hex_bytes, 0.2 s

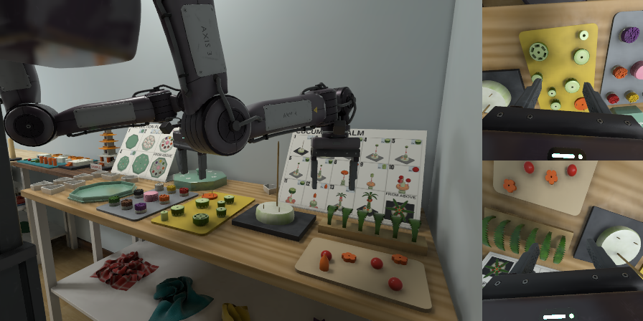R 234 178 635, -1 100 -8, -99 0 16, 80. L -143 168 743, 0 100 9, -78 -6 62, 70. Base. Camera 1095, 0 18 98, 100 0 0

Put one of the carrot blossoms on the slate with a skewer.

9678148ED88C92342399079E82482875D6EFBF772D800800800
